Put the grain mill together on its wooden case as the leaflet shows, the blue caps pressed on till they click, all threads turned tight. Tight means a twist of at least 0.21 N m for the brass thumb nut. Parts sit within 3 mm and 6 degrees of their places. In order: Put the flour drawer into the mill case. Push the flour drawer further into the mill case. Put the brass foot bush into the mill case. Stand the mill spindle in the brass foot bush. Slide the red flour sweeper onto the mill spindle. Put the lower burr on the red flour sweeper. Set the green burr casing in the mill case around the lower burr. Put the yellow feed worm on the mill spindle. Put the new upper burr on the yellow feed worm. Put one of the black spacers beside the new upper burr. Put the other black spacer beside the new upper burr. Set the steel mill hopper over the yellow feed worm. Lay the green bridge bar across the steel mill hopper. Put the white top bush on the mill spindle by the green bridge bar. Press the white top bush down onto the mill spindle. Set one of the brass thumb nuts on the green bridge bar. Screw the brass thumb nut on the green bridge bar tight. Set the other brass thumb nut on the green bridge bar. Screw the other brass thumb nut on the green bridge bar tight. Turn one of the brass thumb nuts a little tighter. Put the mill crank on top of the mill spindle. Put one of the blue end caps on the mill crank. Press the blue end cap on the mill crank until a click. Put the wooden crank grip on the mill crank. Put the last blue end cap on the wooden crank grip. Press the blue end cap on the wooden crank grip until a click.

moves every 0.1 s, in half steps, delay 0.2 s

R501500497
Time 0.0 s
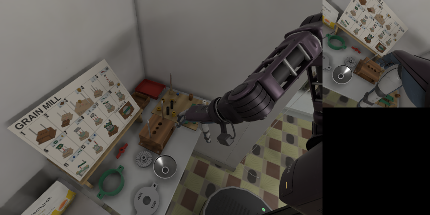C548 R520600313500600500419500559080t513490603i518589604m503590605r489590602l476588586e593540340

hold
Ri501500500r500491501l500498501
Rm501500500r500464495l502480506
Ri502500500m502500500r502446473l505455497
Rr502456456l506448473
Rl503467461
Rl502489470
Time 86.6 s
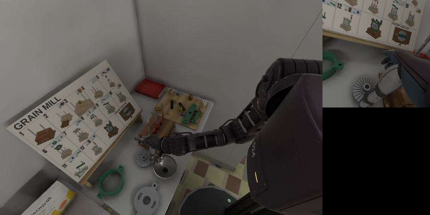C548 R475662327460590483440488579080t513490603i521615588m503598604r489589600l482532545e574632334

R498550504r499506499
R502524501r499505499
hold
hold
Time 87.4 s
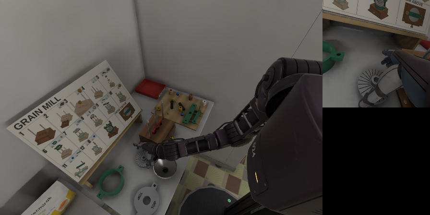C548 R471676327460589480443493582080t513490603i521616587m503598604r488599599l482532545e569633331

R500514500
hold
hold
hold
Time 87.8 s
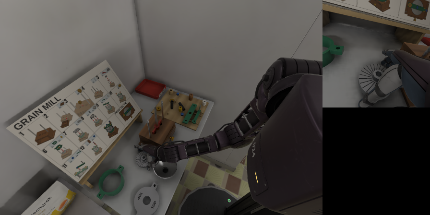C548 R472680327459589479443493582080t513490603i521616587m503598604r488599599l482532545e569633330

Rt500516501m500488502r501488504
Rt499525502m500480503r501482505
Rt499527502m500481502r501484504
Rt498528500m500484500r501488501
Rt496528499m501480500r500485501
Rt492528498r500481501
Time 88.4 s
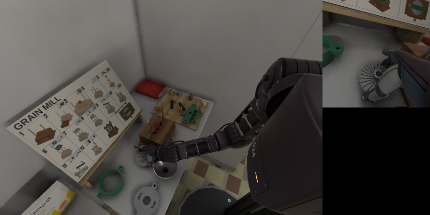C548 R472680327459589480443493582080t513502605i521616587m503588606r489587603l482532545e569633330

Rt489529497r500480501
Rt487530496
hold
hold
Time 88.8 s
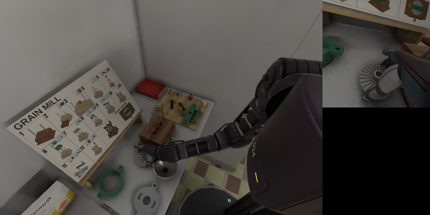C548 R471680327459589479443493582080t511502606i521616587m502587606r488585602l482532545e569633330

R502484496
R499460497502498501500
R492422498503496506500e503496520
R482392499503494511500e495492527
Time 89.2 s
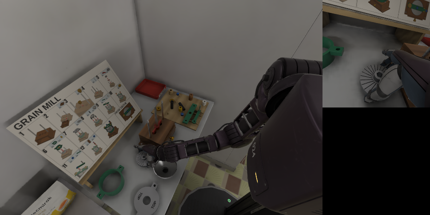C548 R472680327459589479443493582080t505501605i521616587m502587606r487585602l482532545e569633330

R472370501500492516500e484490533
R464362508498488520500e473488540
R460362519497486521500e466484554
R461366533495484518500e462476566
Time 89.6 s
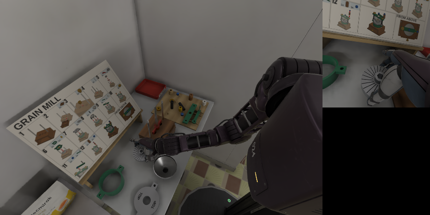C548 R469661327455587478441489580080t500500604i521616587m503586606r487585602l482532545e568632334

R473370549493486512500e461464579
R489372565491488504500
R516384575493494496500
R540392581496500491500e497436601
